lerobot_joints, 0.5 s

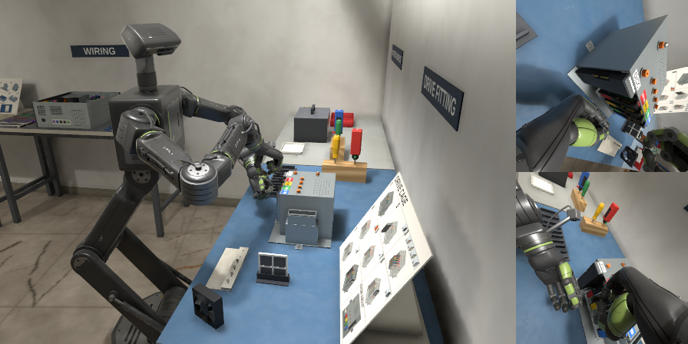R joints 68 46 -67 126 57 -76 43, 427 -88 175, 0 2 -100, 83 56 1, 0, tips 17 35 106, 19 54 109, 7 43 68, -10 41 60, -21 40 54. L joints 63 40 -97 114 -147 17 -6, 408 -63 111, -1 -100 4, -53 4 85, 0, tips 15 -44 124, 21 -54 126, 4 -51 125, -13 -51 121, -28 -53 109. Torso joints 420. Base. Camera 457 -1319 676, -5 93 -37, 100 4 -3
{"right_j1.pos": 68.4, "right_j2.pos": 45.6, "right_j3.pos": -66.8, "right_j4.pos": 126.3, "right_j5.pos": 57.4, "right_j6.pos": -76.2, "right_j7.pos": 42.7, "right_grip.pos": 0, "right_thumb_x.pos": 17.2, "right_thumb_y.pos": 34.6, "right_thumb_z.pos": 106.2, "right_index_x.pos": 18.7, "right_index_y.pos": 54.1, "right_index_z.pos": 108.6, "right_middle_x.pos": 6.6, "right_middle_y.pos": 43.4, "right_middle_z.pos": 67.6, "right_ring_x.pos": -9.7, "right_ring_y.pos": 41.5, "right_ring_z.pos": 60.1, "right_little_x.pos": -21.2, "right_little_y.pos": 39.9, "right_little_z.pos": 54.5, "left_j1.pos": 63.2, "left_j2.pos": 40.4, "left_j3.pos": -97.4, "left_j4.pos": 113.8, "left_j5.pos": -147.3, "left_j6.pos": 17.0, "left_j7.pos": -6.2, "left_grip.pos": 0, "left_thumb_x.pos": 15.0, "left_thumb_y.pos": -44.2, "left_thumb_z.pos": 124.3, "left_index_x.pos": 21.3, "left_index_y.pos": -54.2, "left_index_z.pos": 125.7, "left_middle_x.pos": 4.4, "left_middle_y.pos": -50.6, "left_middle_z.pos": 125.4, "left_ring_x.pos": -12.8, "left_ring_y.pos": -50.8, "left_ring_z.pos": 121.5, "left_little_x.pos": -27.7, "left_little_y.pos": -52.9, "left_little_z.pos": 109.3, "t1.pos": 419.9, "forward.pos": 0.0, "left.pos": 0.0, "turn_left.pos": 0.0}

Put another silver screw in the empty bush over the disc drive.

{"right_j1.pos": 74.6, "right_j2.pos": 29.3, "right_j3.pos": -68.4, "right_j4.pos": 104.6, "right_j5.pos": 58.6, "right_j6.pos": -75.7, "right_j7.pos": 35.9, "right_grip.pos": 1, "right_thumb_x.pos": 17.5, "right_thumb_y.pos": 37.5, "right_thumb_z.pos": 104.7, "right_index_x.pos": 19.7, "right_index_y.pos": 50.6, "right_index_z.pos": 106.1, "right_middle_x.pos": 6.5, "right_middle_y.pos": 43.4, "right_middle_z.pos": 67.5, "right_ring_x.pos": -9.8, "right_ring_y.pos": 41.6, "right_ring_z.pos": 59.9, "right_little_x.pos": -20.9, "right_little_y.pos": 39.8, "right_little_z.pos": 54.8, "left_j1.pos": 63.0, "left_j2.pos": 40.4, "left_j3.pos": -97.4, "left_j4.pos": 113.8, "left_j5.pos": -147.5, "left_j6.pos": 17.1, "left_j7.pos": -6.2, "left_grip.pos": 0, "left_thumb_x.pos": 14.8, "left_thumb_y.pos": -47.7, "left_thumb_z.pos": 122.7, "left_index_x.pos": 20.6, "left_index_y.pos": -51.2, "left_index_z.pos": 124.7, "left_middle_x.pos": 4.5, "left_middle_y.pos": -49.6, "left_middle_z.pos": 124.9, "left_ring_x.pos": -12.8, "left_ring_y.pos": -50.7, "left_ring_z.pos": 121.5, "left_little_x.pos": -27.7, "left_little_y.pos": -53.1, "left_little_z.pos": 109.3, "t1.pos": 420.9, "forward.pos": -0.1, "left.pos": -0.1, "turn_left.pos": 0.0}
